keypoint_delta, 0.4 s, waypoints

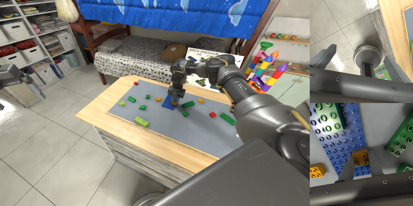R 147 618 616, 0 100 0, 90 0 -43, 30. L -469 293 295, 0 100 0, 90 0 44, 110. Base. Head -26 46. Camera 653, 0 72 70, 100 0 0

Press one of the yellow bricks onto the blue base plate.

R500502500490500505510500495 L501501503500500499499500499
